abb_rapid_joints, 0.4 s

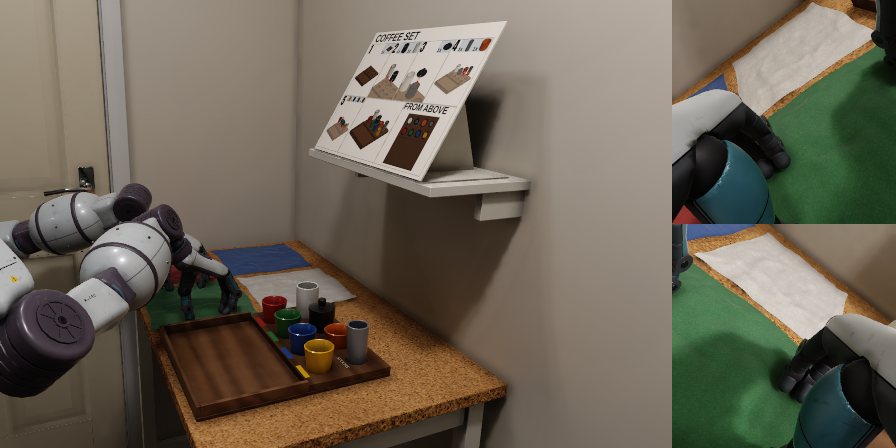R joints 43 33 -53 109 13 -78 56, 639 -80 20, 0 0 -100, 100 -1 0, 60, tips 21 18 153, 30 98 154, 6 98 154. L joints 29 22 -27 108 13 -75 23, 655 113 20, 1 0 -100, -99 17 -1, 60, tips 21 -18 153, 30 -98 155, 6 -98 155. Torso joints 537. Base. Camera 190 -1264 570, 55 80 -26, 83 -56 4
T_ROB_R: MoveAbsJ [43.1,32.9,-52.8,109.1,12.8,-78.4,56.3], vmax, fine, tool0;
T_ROB_R: g_MoveTo 60.1;
T_ROB_R: Set_thumb [21.2,17.6,153.3];
T_ROB_R: Set_index [30.1,98.5,154.1];
T_ROB_R: Set_middle [5.6,97.7,154.0];
T_ROB_L: MoveAbsJ [28.7,21.7,-27.0,107.8,12.8,-74.8,22.6], vmax, fine, tool0;
T_ROB_L: g_MoveTo 60.0;
T_ROB_L: Set_thumb [21.3,-17.9,153.1];
T_ROB_L: Set_index [29.7,-98.3,154.6];
T_ROB_L: Set_middle [6.0,-98.3,154.6];
Set_torso [537.3];
Set_base [0.0,0.0,0.0];

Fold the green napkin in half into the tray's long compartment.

T_ROB_R: MoveAbsJ [43.1,32.8,-52.8,109.0,12.5,-78.2,56.4], vmax, fine, tool0;
T_ROB_R: g_MoveTo 38.7;
T_ROB_R: Set_thumb [21.9,27.9,151.9];
T_ROB_R: Set_index [30.1,91.7,154.1];
T_ROB_R: Set_middle [5.6,94.3,154.4];
T_ROB_L: MoveAbsJ [28.3,21.7,-26.9,107.8,12.7,-73.8,22.7], vmax, fine, tool0;
T_ROB_L: g_MoveTo 45.0;
T_ROB_L: Set_thumb [21.6,-25.3,152.6];
T_ROB_L: Set_index [30.2,-93.6,154.1];
T_ROB_L: Set_middle [6.0,-95.1,154.1];
Set_base [0.0,0.1,0.0];
